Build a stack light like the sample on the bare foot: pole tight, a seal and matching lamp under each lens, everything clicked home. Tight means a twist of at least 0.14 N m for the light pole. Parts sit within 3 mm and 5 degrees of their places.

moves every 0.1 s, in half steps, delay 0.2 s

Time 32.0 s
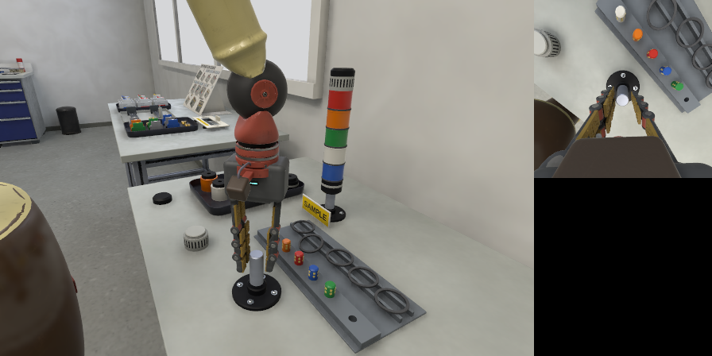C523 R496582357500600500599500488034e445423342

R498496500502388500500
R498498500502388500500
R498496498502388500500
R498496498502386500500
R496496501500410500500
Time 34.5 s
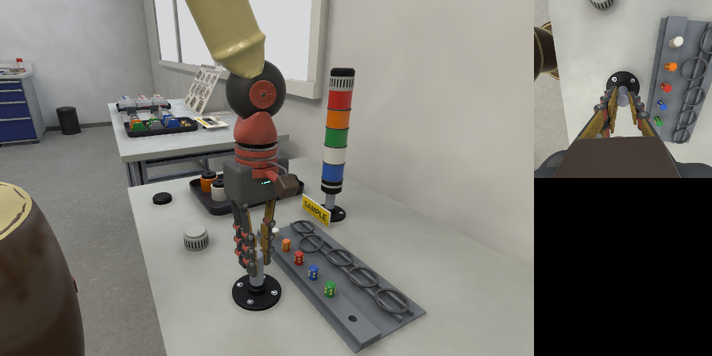C523 R496582357500600500591500540023e445423342

R497494496498616500500
R497494496498616502500
R497494496498614502500
R497494496498614500500
R497494496498614500500
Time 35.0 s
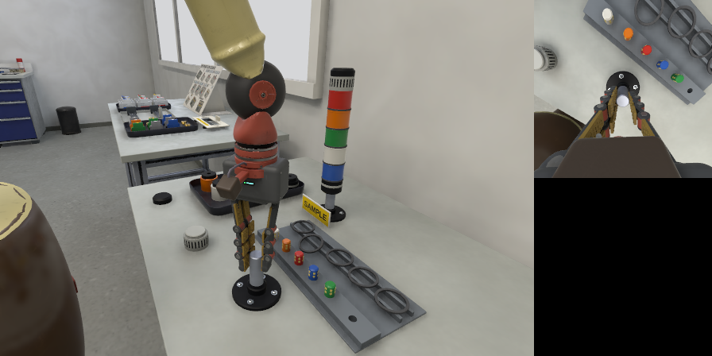C523 R496583357500600500589500455023e445423342

R497494496498614500500
R497494496498614500500
R497494496498614500500
R497494496498616500500
R497494496498616500500
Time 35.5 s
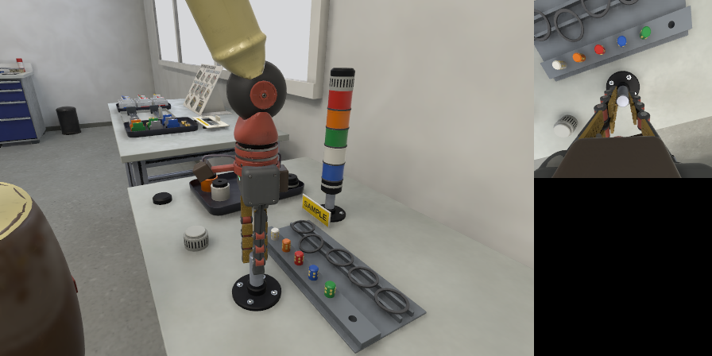C523 R496583357500600500503500400023e445423342

R498494498498614500500
R500494498498614500500
R499494496498614500500
R499494496498614500500
R499494496498614500500
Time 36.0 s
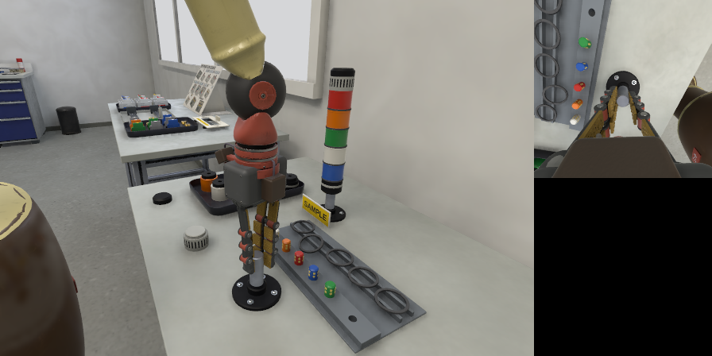C523 R496583357500600501425500434023e445423342

R499494496498614500500
R499494496498616500500
R499494496498616502500
R499494496498614502500
R499494496498590502500
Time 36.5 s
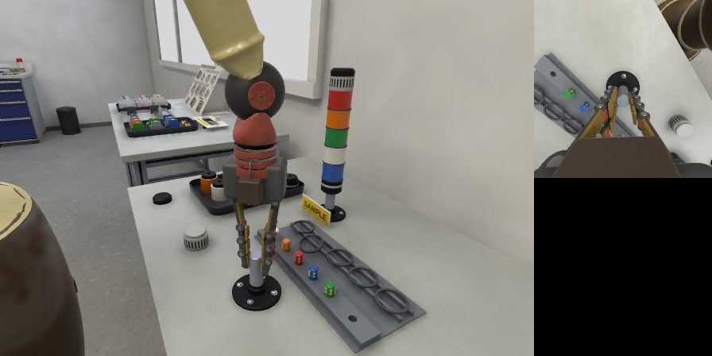C523 R496583357501600501406500535023e445423342

R499492496498550500500
hold
hold
hold
R499492496500500500511
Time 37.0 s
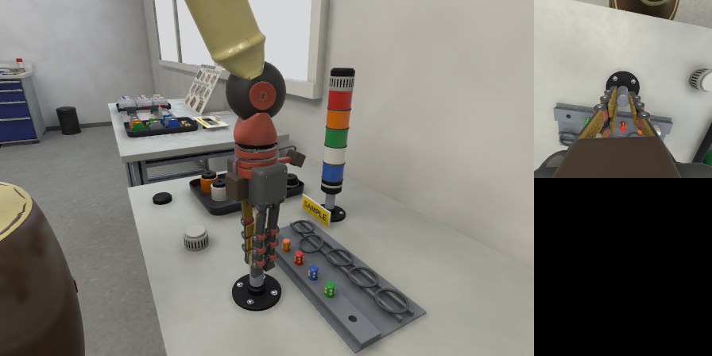C523 R496583357500600501436500576023e445423342

hold
hold
hold
hold
hold
R496498501498476500500
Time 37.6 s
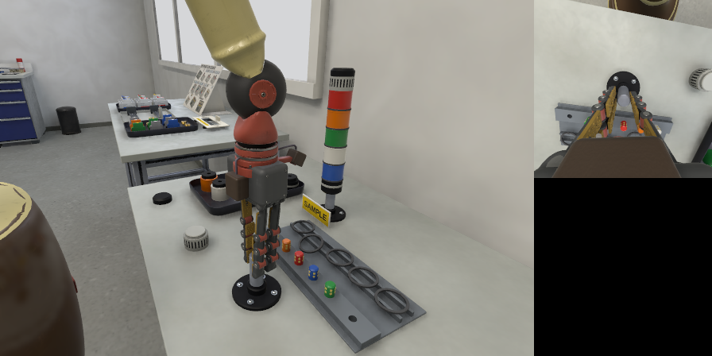C523 R496582357500600501436500576032e445423341

R496498501500434500500
R498498500500402500500
R498496500502390500500
R498496498500388500500
R498496498500388500500
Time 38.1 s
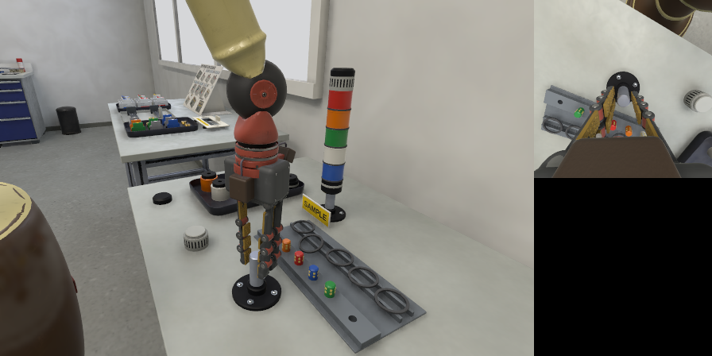C523 R496582357500600500408500539034e445423342

R498498500500386500500
R498496500502386500500
R496496501502388500500
R496496499502388500500
R498498498500388500500
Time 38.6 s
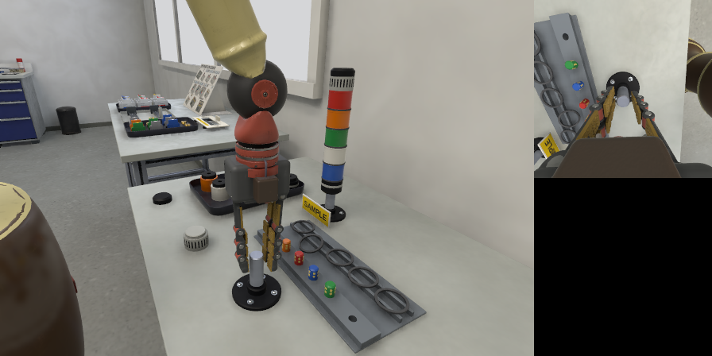C523 R496582357500600500412500453034e445423342

R500496498500386500500
R498496500500386500500
R498496500502388500500
R496498501502388500500
R498496498500388500500
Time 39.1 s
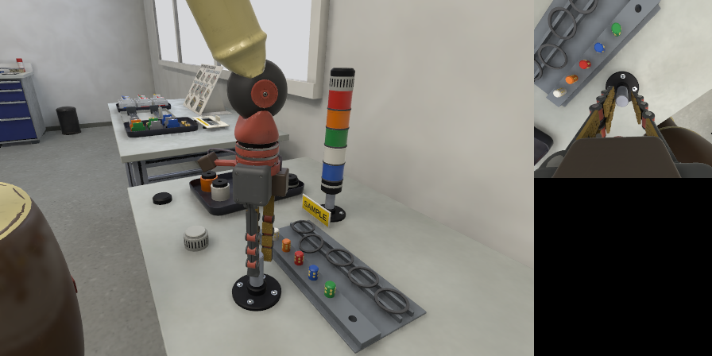C523 R496582357500600500499500400034e445423342

R498496498500386500500
R498496500500386500500
R498498500502388500500
R498498500502388500500
R498496498502388500500
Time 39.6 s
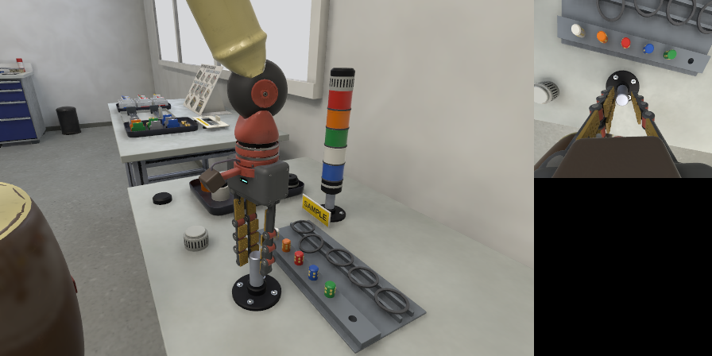C523 R496582357500600500583500444034e445423342

R498496498500386498500
R498496500500388498500
R496496501500388500500
R498496500500388500500
R498496500502386500500
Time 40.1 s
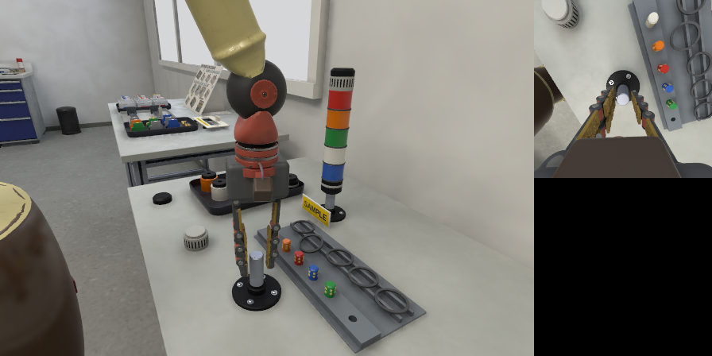C523 R496582357500600500596500528034e445423342

R498498500502386500500
R498496498502388500500
R498496498500412500500
R498496500500452500500
hold
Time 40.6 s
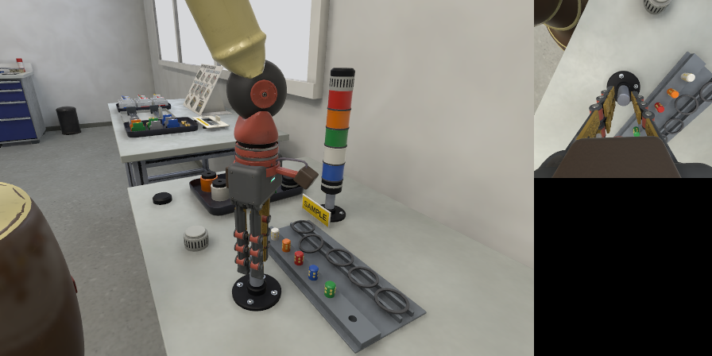C523 R496582357500600500522500597034e445423342

hold
R498496498500500500466
hold
hold
hold
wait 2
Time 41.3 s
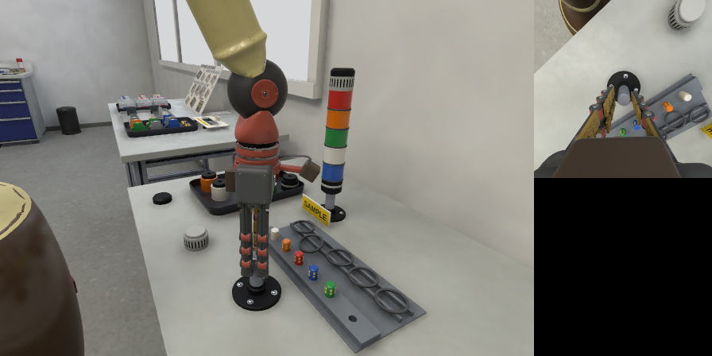C523 R496582357500600500510500600032e445423342

hold
hold
hold
hold
R495496497500524498500
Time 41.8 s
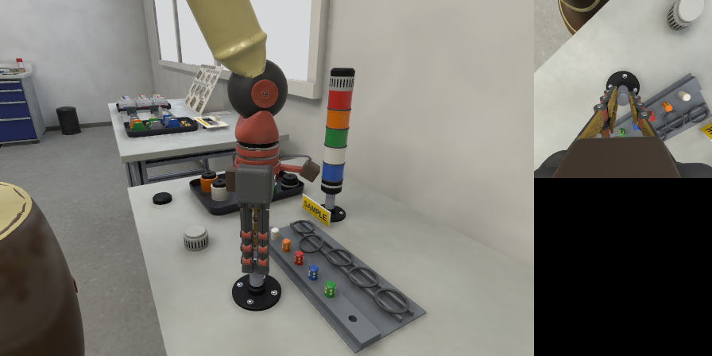C523 R496582357500600500510500600023e445423342

R495496497500566498500
R497496496498600500500
R497496496498612500500
R497496496498614500500
R497496496498614500500
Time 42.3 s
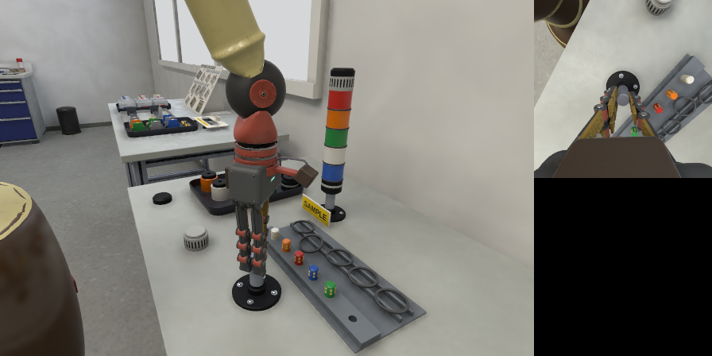C523 R496582357500600500554500584023e445423342

R497496496498614500500
R498496498498614500500
R498496498498614500500
R498496498498614500500
R498496498500614500500
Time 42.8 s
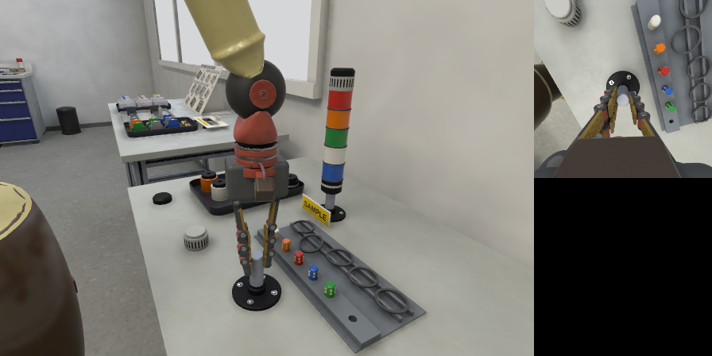C523 R496582357500600500599500512023e445423342

R498496498500616500500
R498496498500616500500
R500496498500614500500
R500496498500614500500
R500496498498614500500
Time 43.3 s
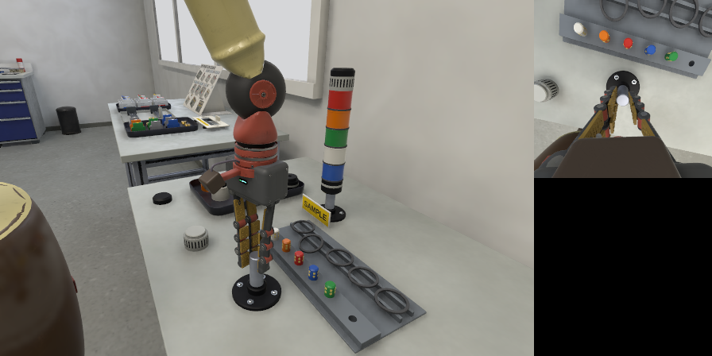C523 R496582357500600500565500424023e445423342

R500496498498614500500
R500496498498614500500
R499496496498614500500
R499496496498614500500
R499494496498614500500
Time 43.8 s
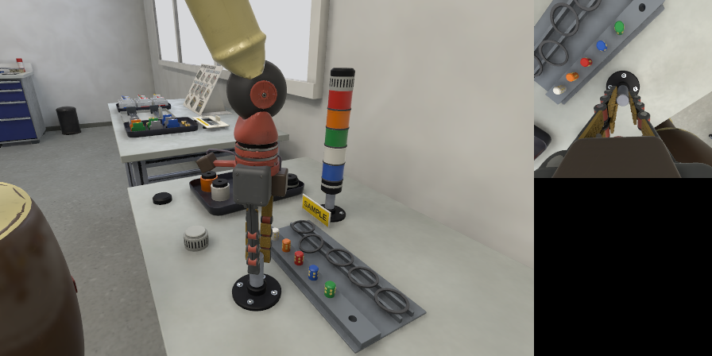C523 R496582357500600500464500407023e445424342

R499494496498614498500
R499494496498614500500
R499494496498614500500
R499494496498614500500
R499494496496614501500
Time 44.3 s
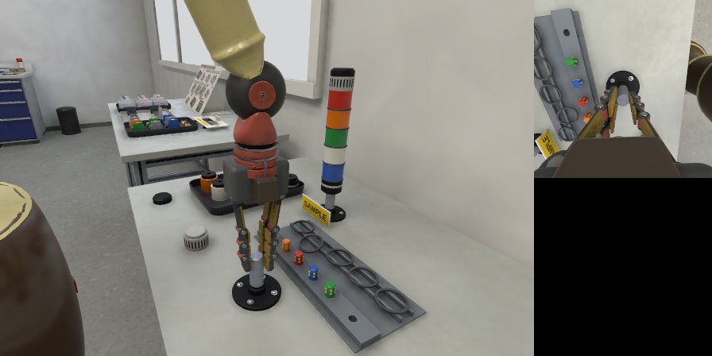C523 R496583357500600501403500477023e445423341

R499494496496614501500
R499494496498614500500
R497494496498592500500
R497494496498550500500
hold
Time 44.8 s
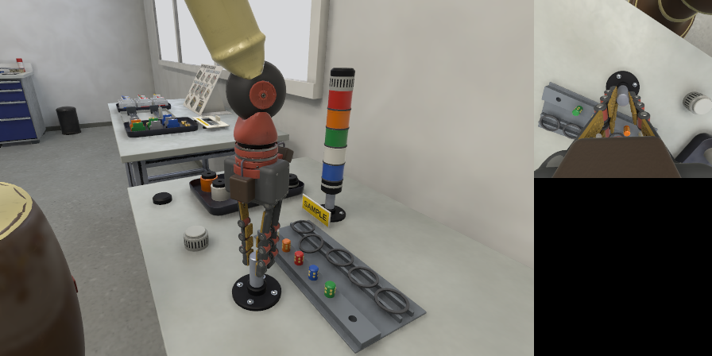C523 R496583357500600501426500568023e445424342

hold
hold
R497494496500500500511
hold
hold
hold
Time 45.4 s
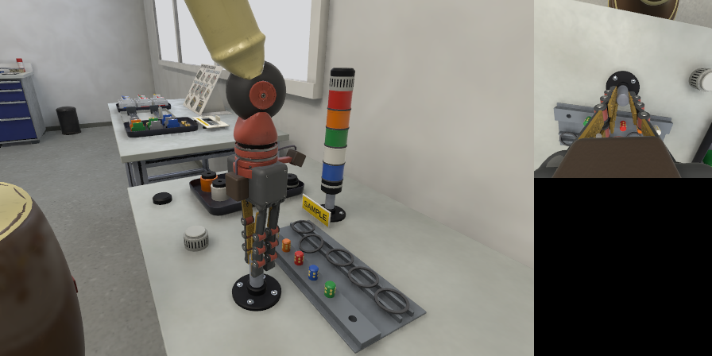C523 R496583357500600501435500576023e445423342

hold
hold
hold
hold
R498496498500476500500
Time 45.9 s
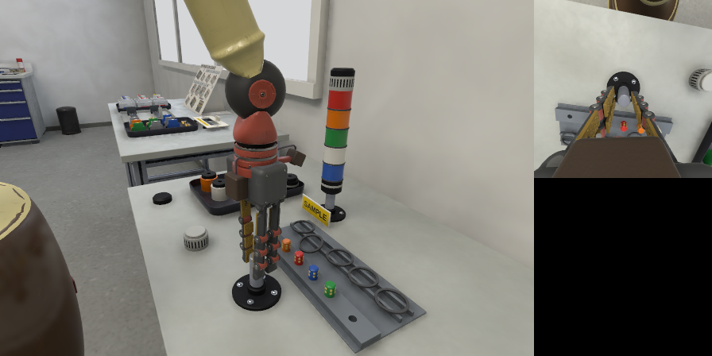C523 R496582357500600501436500576034e445423341

R498496498500436500500
R498496498500402500500
R498498500500390500500
R498498500500388500500
R498496500502386500500
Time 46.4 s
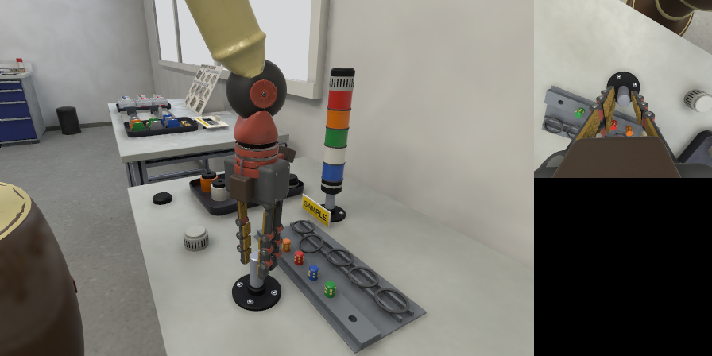C523 R496582357500600500408500539034e445424342

R496496499502386500500
R496496499500388500500
R498496498500388500500
R500496500500386500500
R498498500502386500500
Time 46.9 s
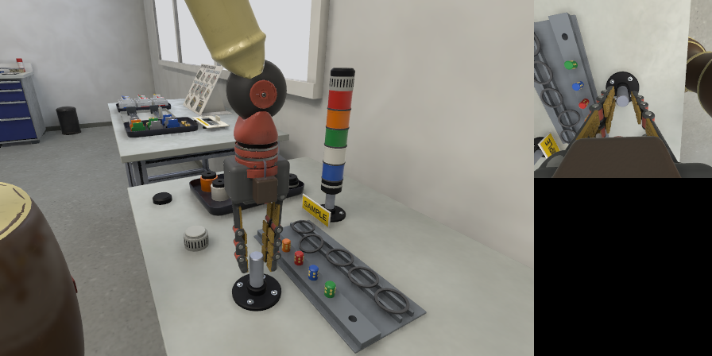C523 R496582357500600500411500454034e445424342

R496498501502388500500
R498496498502388500500
R498496498500388500500
R498496498500388500500
R498496500500388500500
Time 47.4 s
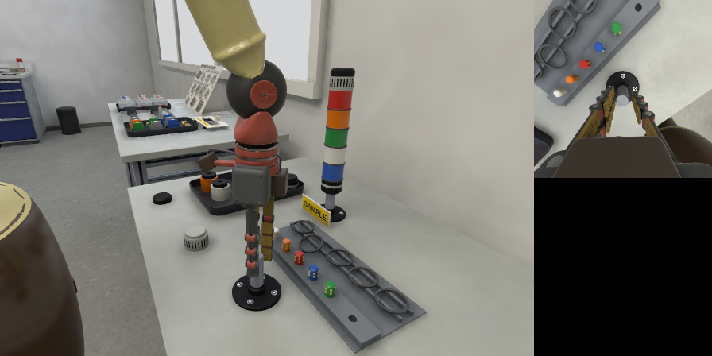C523 R496582357500600500499500400034e445424341

R498496500502386500500
R498496500502386500500
R498498498500388500500
R498496498500388498500
R496498501500388500500
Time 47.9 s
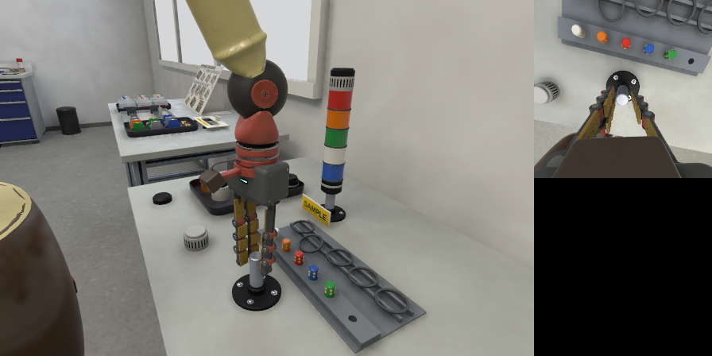C523 R496582357499600500582501443034e445424342

R496496501502386500500
R498498500502386500500
R498496500502388500500
R498496498500388500500
R498496500500388500500
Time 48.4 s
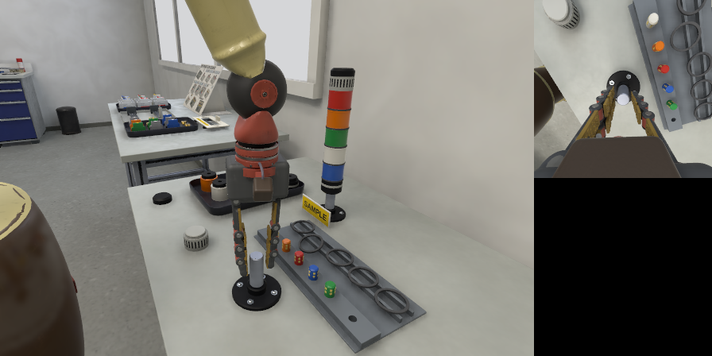C523 R496582357500600500593500537034e445424342

R498496500502386500500
R498498500502386500500
R498496498502410498500
R498496498500452498500
hold
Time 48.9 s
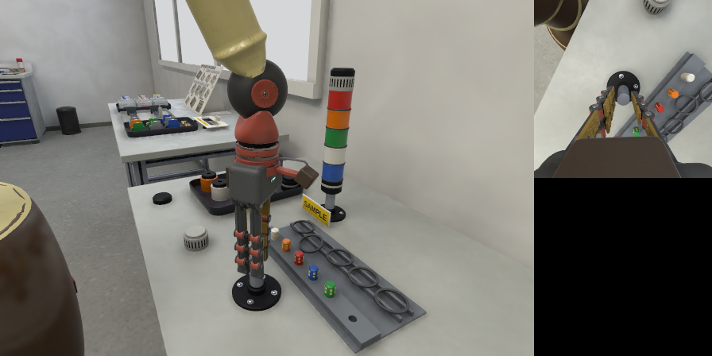C523 R496582357500600500522500598034e445424342

hold
R498498500500502500466
hold
hold
hold
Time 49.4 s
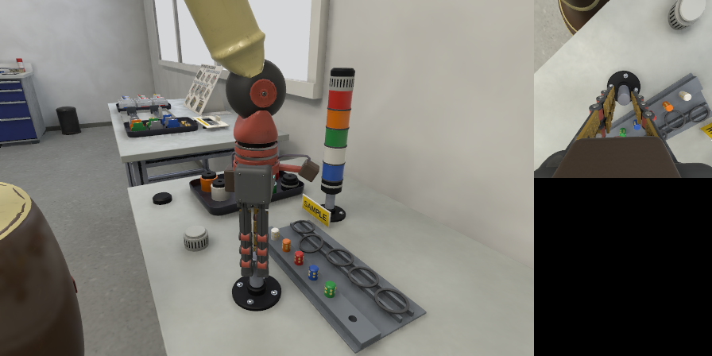C523 R496582357500600500510500599034e444424342

hold
hold
hold
R495496497
hold
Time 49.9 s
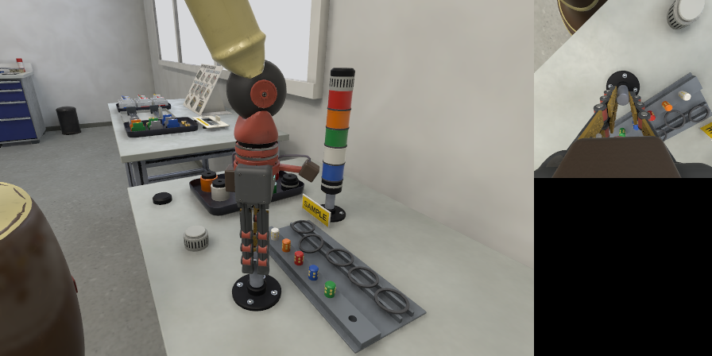C523 R496582357500600500510500599023e444424342

hold
R495494497
R495492497500506500500
R495492497500542500500
R495492497500582500500
R495492497500606500500
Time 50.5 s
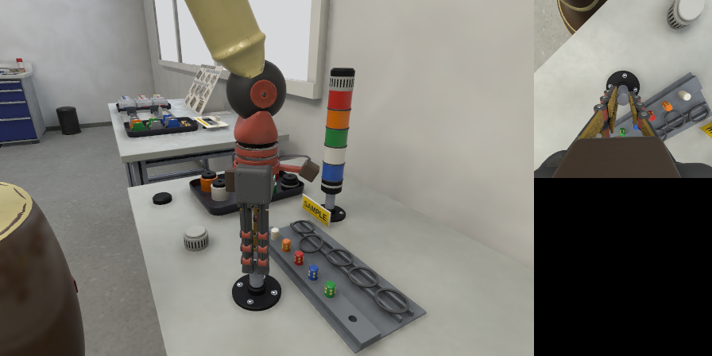C523 R496582357500600500514500599023e444423342

R495492497500610500500
R495492497500612500500
R496492499498612500500
R498492498498612500500
R498492498500612500500
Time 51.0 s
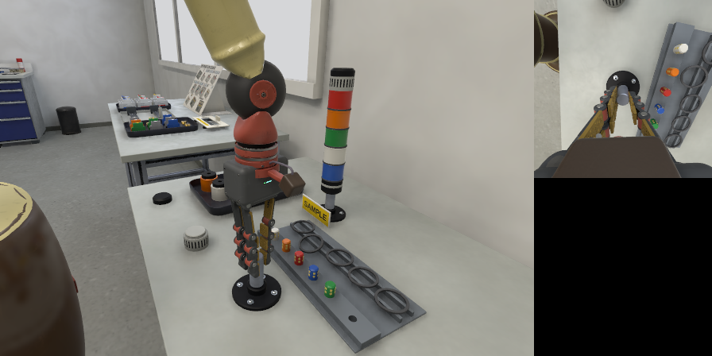C523 R496582357501600500586499551023e444423342

R498492498500612500500
R498492498500612500500
R498490498500612500500
R498490498500612500500
R500490498500610500500
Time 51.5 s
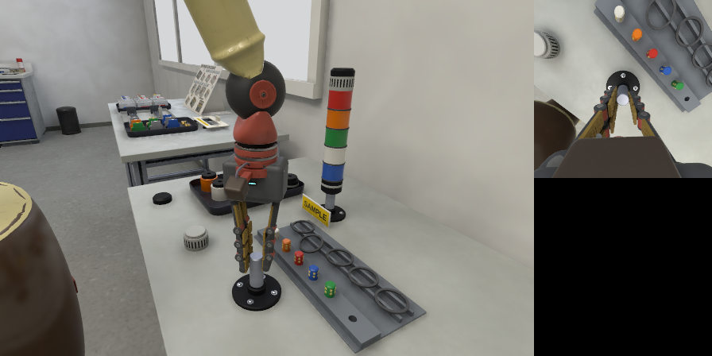C523 R496582357500600500591500459023e444424342

R500490498500610500500
R500490498498612500500
R500490498498612500500
R500490498498612500500
R500490498500612500500
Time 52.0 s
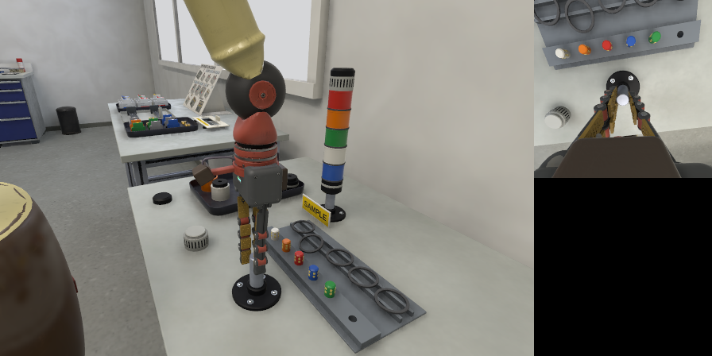C523 R496583357500600500529500404023e444424341

R500490498498614498500
R497492496498614498500
R500492498498614498500
R497494496500606500500
R499494496500572500500
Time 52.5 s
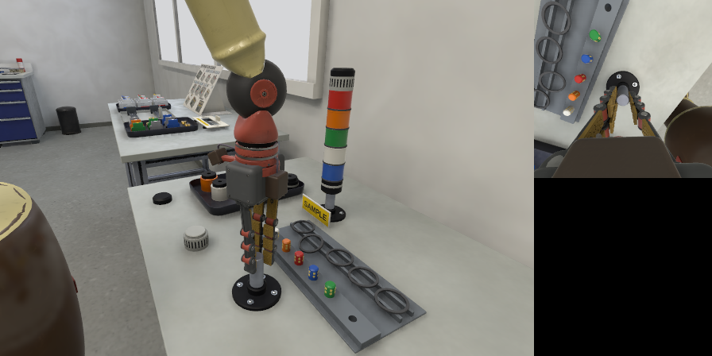C523 R496582357500600500432500427024e444423341

hold
hold
hold
R500494498498504500511
hold
hold
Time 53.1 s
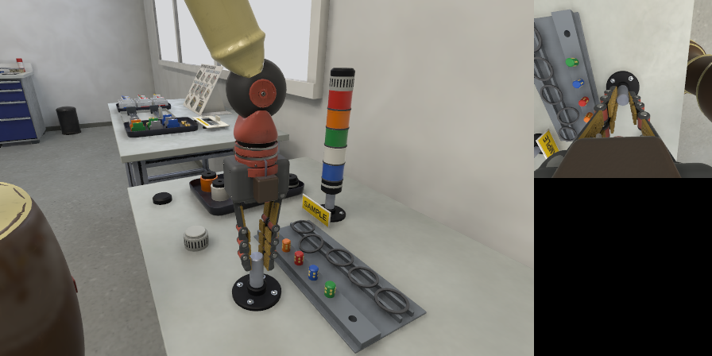C523 R496582357500600501409500459023e444423341

hold
hold
R498496498
hold
hold
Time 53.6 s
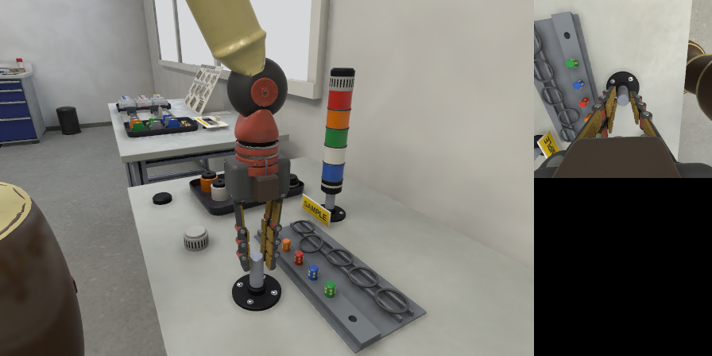C523 R496582357500600500408500460034e444423341

R498484500
R498462498
R501444514502496500526
R505438540500492500500
R513452573500486500500
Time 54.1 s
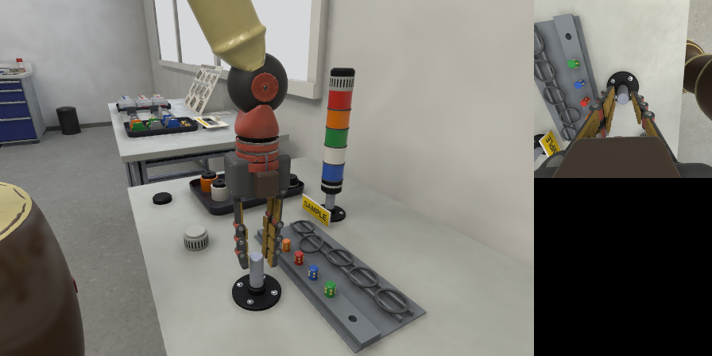C523 R496579357500600500408500460034e442422341

R519476596500482500500
R519498608500478500500
R520504612500478500500
R520502612502478500500
R520500612502478500500
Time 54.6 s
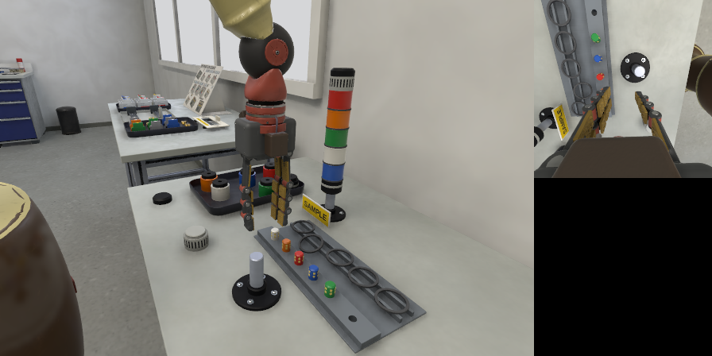C523 R500571378500600499415500448058e441421352

R520500612502478500500
R520500612502478500500
R520502612502478500500
R520502612502478500500
R520502612502478500500
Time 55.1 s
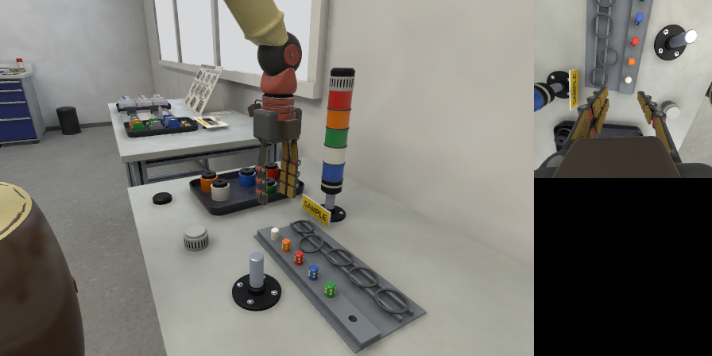C523 R506572406500600499426499432060e445429367

R520500612504478499500
R522500610504478499500
R522500610502478500500
R522502610502478500500
R520502612502480500500
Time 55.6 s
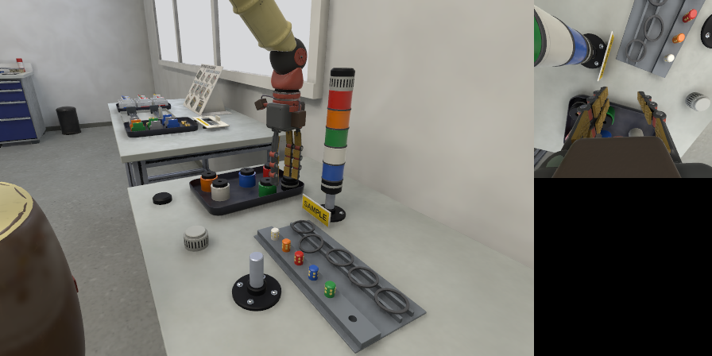C523 R512572435500600499441499420060e449441382

R519506608502480500500
R518510600502478500500
R516524576504482499500
R508536543
R502534514
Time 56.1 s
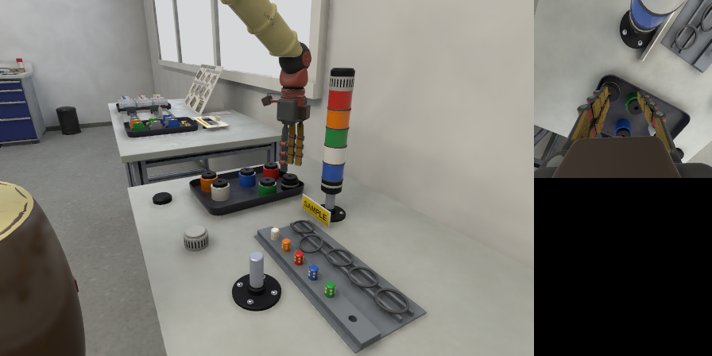C523 R517575462499600499457498410060e453458396

R502518500
hold
hold
hold
hold
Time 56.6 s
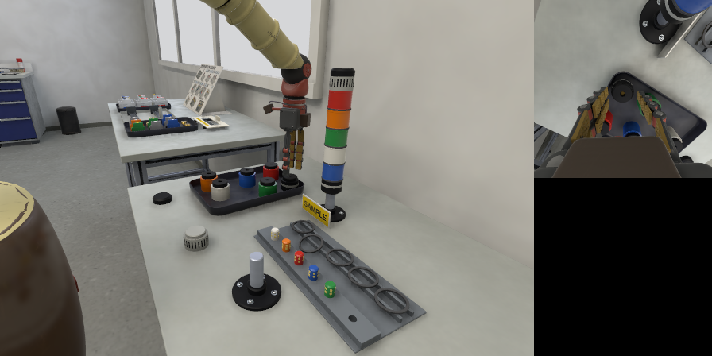C523 R518581466499600500458500409060e454462397

hold
R499496496
hold
R499496496
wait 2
R500508500
R498518500
R498526500
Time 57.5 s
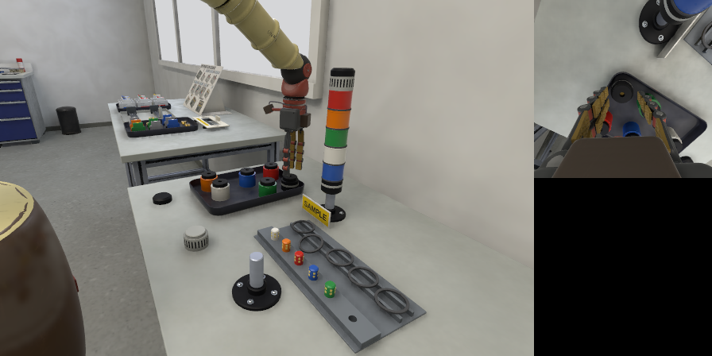C523 R518581465500600500458500409060e454462397

R498520500
R498512498
hold
hold
R500496498500500498460
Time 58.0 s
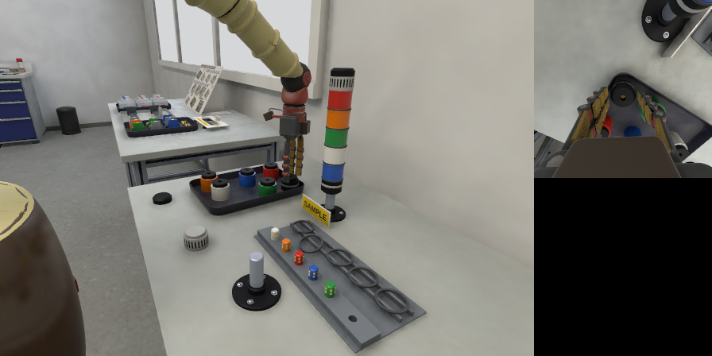C523 R518586466499600500458500409060e455466398

R500496498500500500460
R500496498500500500460
hold
R499496496500500500460
R497496496500500500460
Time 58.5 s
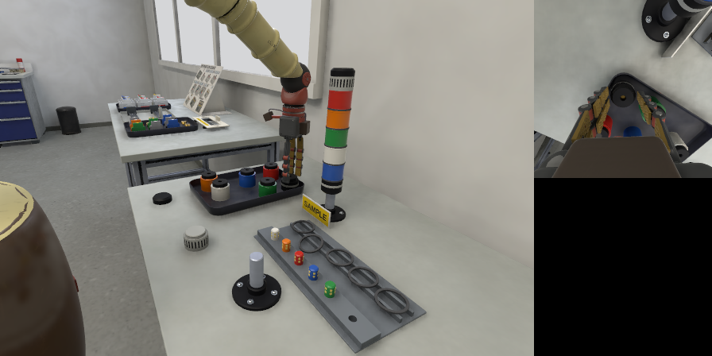C523 R518586466500600500458500409052e455466398

R498496498500500500490
R498496498500500500490
R500492498500500500490
R500472498
R500444498
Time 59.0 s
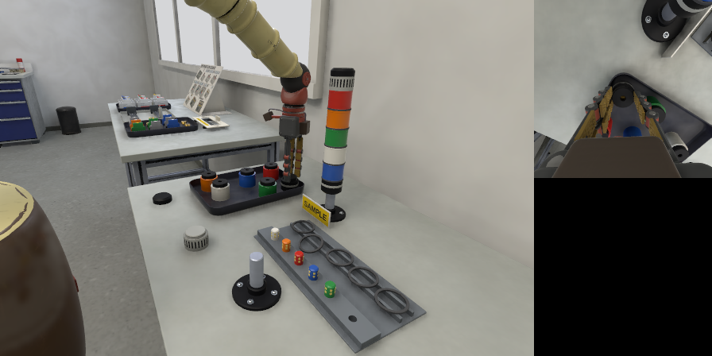C523 R518586466500600500458500409043e455466398

R499410496
R499390494
R499378492
R498378486
R496382476
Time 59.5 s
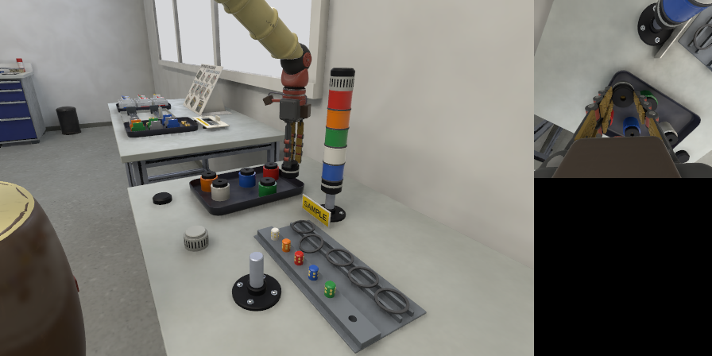C523 R518571466500600500458500409043e452457396

R493390463500498500500
R487426441500486500500
R484462422498474502500
R480492400498468502500
R480502388498472500500
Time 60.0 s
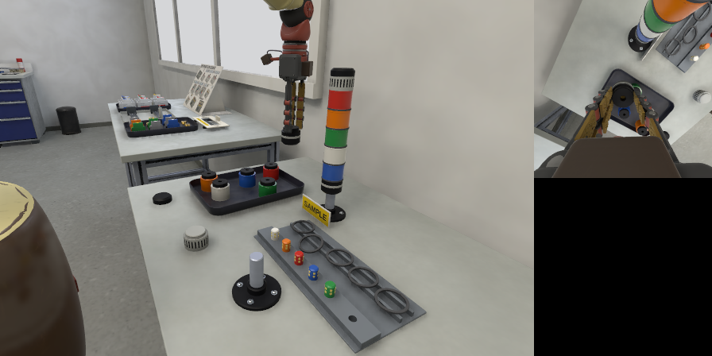C523 R516545459501600501461501408043e446439387

R476508380500476500500
R474510381498480500500
R475512383498482500500
R477514382498484500500
R477514382498482502500
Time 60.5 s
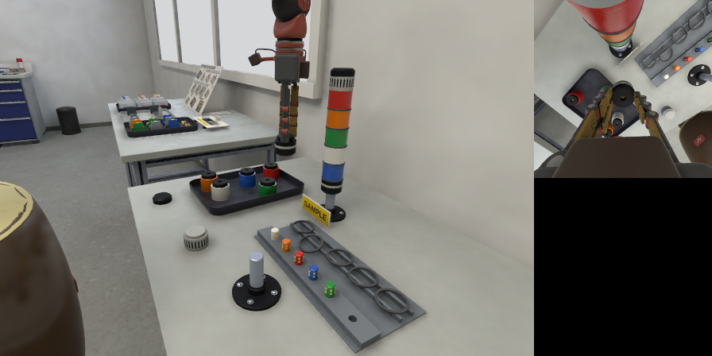C523 R511546432500600501484501401043e441425372

R475514383498482502500
R475514383498480500500
R474514381498478500500
R475512383500478500500
R475514383498478500500
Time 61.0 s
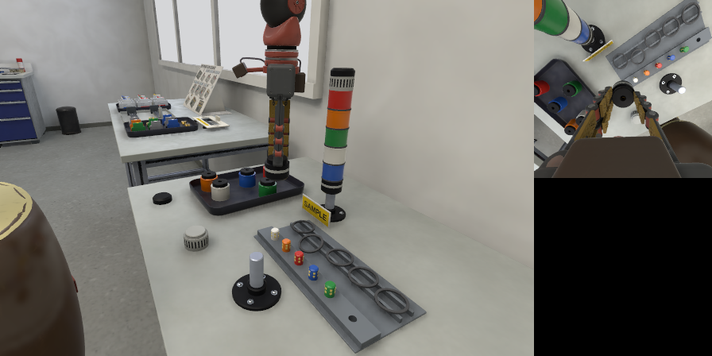C523 R505551402500600501499501400043e436417357

R475514383498478500500
R475514385498478500500
R476514387498478500500
R477518394498478498500
R483530426498486498500
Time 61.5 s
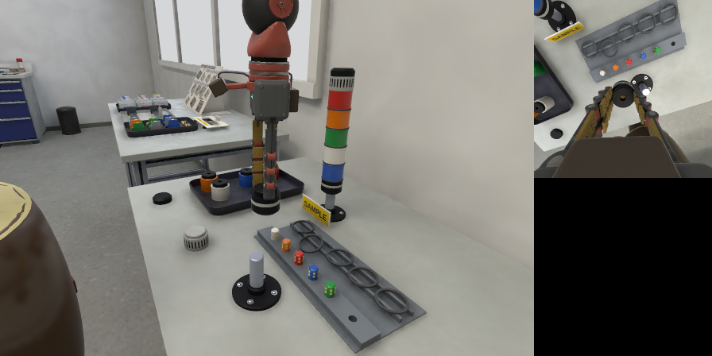C523 R499556370500600501521501402043e431412341

R491538461498494500500
R496530487498498500500
hold
hold
Re516494507
